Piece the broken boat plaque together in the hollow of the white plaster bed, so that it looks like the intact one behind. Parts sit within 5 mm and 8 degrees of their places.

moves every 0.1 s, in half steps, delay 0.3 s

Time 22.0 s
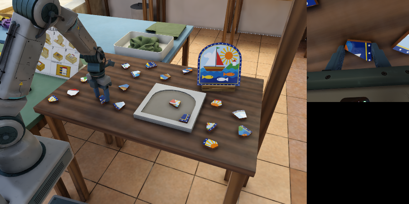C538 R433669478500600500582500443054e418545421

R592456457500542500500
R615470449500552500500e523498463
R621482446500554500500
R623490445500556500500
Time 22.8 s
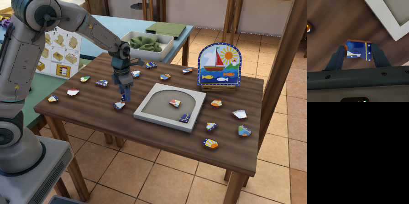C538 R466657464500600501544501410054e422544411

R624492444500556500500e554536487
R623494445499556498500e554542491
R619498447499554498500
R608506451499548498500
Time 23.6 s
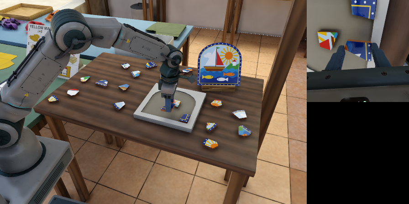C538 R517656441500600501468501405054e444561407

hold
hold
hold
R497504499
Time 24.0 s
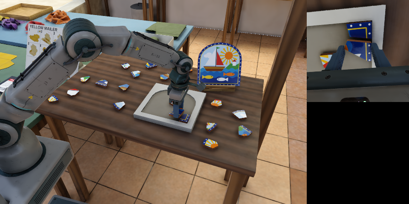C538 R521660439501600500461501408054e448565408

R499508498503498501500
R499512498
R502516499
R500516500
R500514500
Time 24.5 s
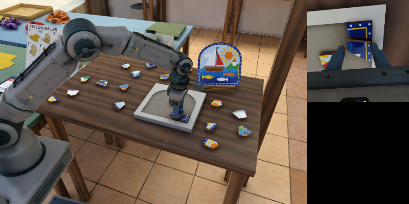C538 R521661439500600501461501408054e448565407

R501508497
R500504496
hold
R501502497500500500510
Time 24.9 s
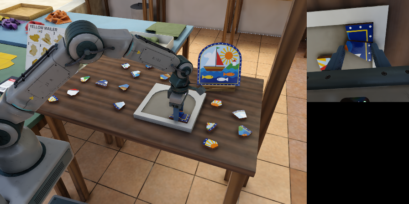C538 R521665439500600502462502408054e449566407

R502502499500500500507
hold
R500498500
hold
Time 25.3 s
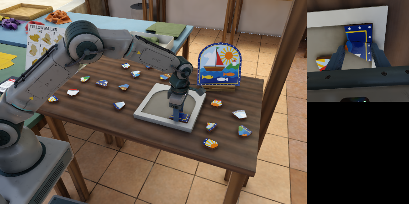C538 R521665438500600502462502408063e449567407

hold
hold
R496482502500498500500
R489466504500494500508
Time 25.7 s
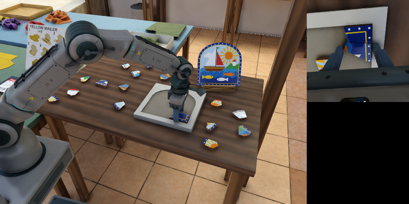C538 R522665438500600502461502408061e449566407

R457458517499474498500
R423466530500454500500
R396478543500438500500
R386492546500432500500e448448492
R382502546498430501500e451456494
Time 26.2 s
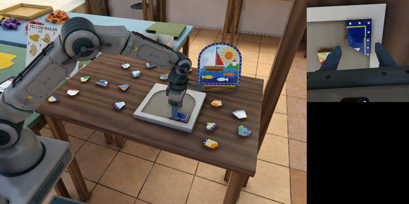C538 R516659440501600501473501404069e443559406

R383504545498430501500e453462498
R383506548500430500500e455466502
R383504548500430500500
R383504545500430500500
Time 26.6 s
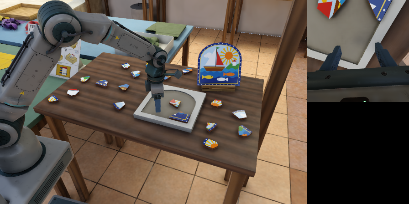C538 R493657449500600501519501402069e433550406

R386508546500430500500
R397516540500438500500
R415524532498450501500
R445530521499468503500
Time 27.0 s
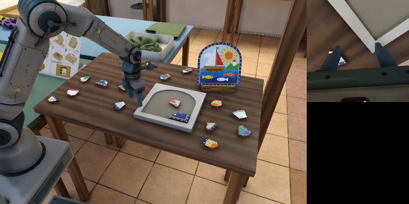C538 R472658457501600501559500419069e426545406

R470532512501482502500
R491522505
R496510502
hold
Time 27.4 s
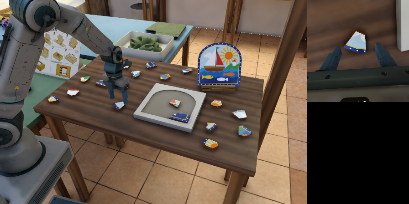C538 R454664464500600500585500447069e423544410

hold
hold
R501510497
R499518498
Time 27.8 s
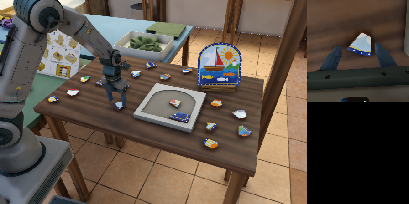C538 R453666465500600501585500448069e423545411

R499520498
R500512500500500500473
hold
hold
hold
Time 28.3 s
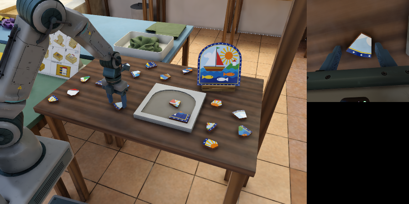C538 R453669465500600501585500448069e425546412

R503496501500502500500
R508476502500510500500
R522454506500522500500e490490485
R549448514500550500500e497496495
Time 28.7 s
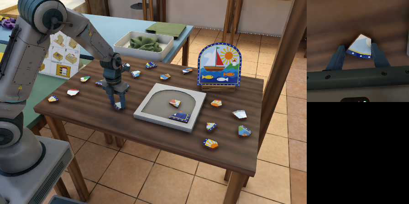C538 R454669465500600501585500447052e425546412

R576456522500576500500e508510511
R591472530498592501500e520522528
R594482531500596500500e528532535
R594488531500598500500e531536540
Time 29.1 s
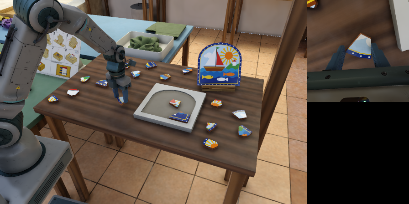C538 R460661466500600501570500429052e423545410

R596490530500598500500e532540542
R596492530499598498500e533544544
R596494530499600498500
R596494530501600497500
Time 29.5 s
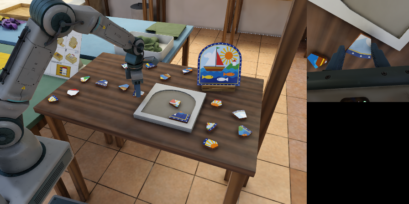C538 R482657474499600501501501400052e430553419

R594496531502596499500
R585502527502588499500
R573510522500576500500
R550522516499552498500
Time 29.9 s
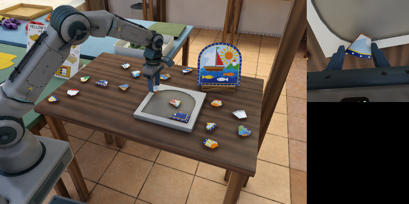C538 R501655480500600501437501422052e437564429

R530530509499530498500
R511522503
R503508501502504499500
R500500500
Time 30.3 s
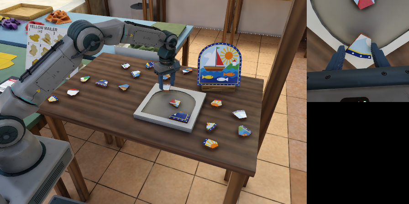C538 R512659483500600501412500453052e443576435

hold
hold
R499502498
R501506497499502498500
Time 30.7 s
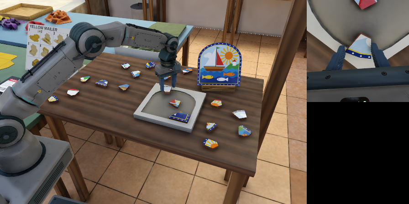C538 R512660483500600501411501454052e443576435

R501512497
R500518500
R500518500
R501514502
R501508502
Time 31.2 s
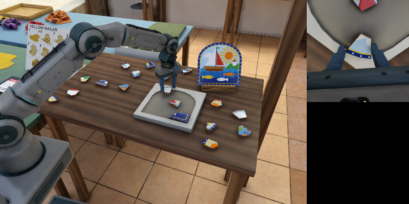C538 R513662483501600501411501455052e443577435

R500504504
hold
R499500503500500500510
R501500502500500500508
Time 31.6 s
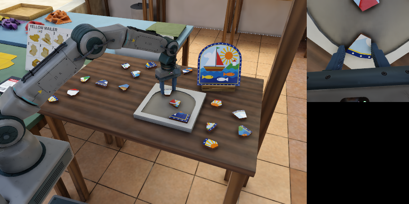C538 R513665483501600501411501455052e444578436

hold
hold
hold
hold
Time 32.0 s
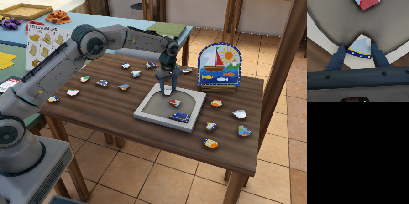C538 R513665484501600501411501455052e444579436

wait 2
R500496500
R500486500e503484494
R500470500e503468494
R500454500e501454497
R499444498e497450499
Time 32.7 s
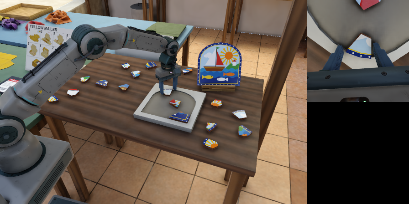C538 R513664484501600501411501455060e444578436

R500444500e497450499
R500450500e499452498
R500454500e500454500
R500454500e500454500
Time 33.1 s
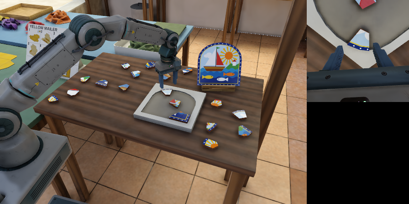C538 R513653484501600501411501455060e444568435

R500454500e500454500
R500454500e500454500
R500460500e500456500
R500472500e501464502
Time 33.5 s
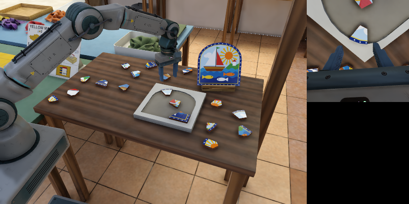C538 R513645484501600501411501455060e444561435

R500488500
hold
hold
hold
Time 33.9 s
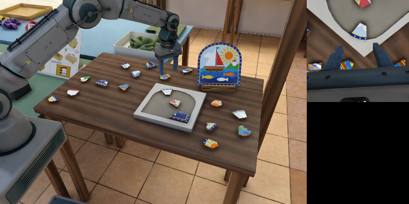C538 R513638484501600501411501455060e444551435

hold
hold
B500500497
B500500489
B500500477
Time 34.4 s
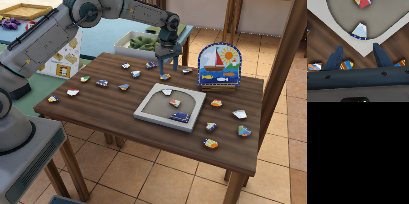C538 R513638484501600501411501455060e444552435

R501500497 B500500465
B500500454
R501498497 B500500445
R501498497500502500500 B500500436
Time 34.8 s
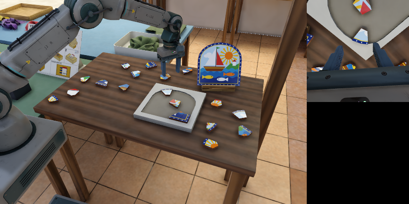C538 R518638476501600501408501460060e447552432

B500500429
R501500497 B500500423
B500500418
B500500415
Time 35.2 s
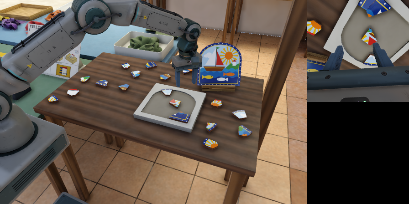C538 R534638449501600500403501477060e456551418

B500500413
B500500414
R500500500 B500500416
B500500420
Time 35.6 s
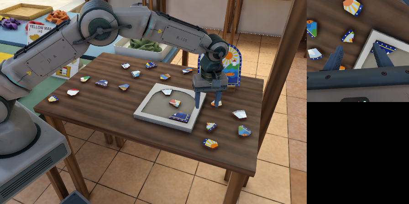C538 R546638415501600500400501497060e463551402

B500500425
B500500431
B500500439
B500500449
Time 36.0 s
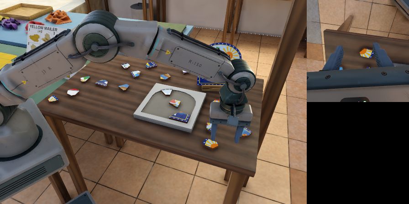C538 R551638369501600500403501522060e468552375

R499498503 B500500460
R500498504 B500500471
B500500482
R501500502 B501500492
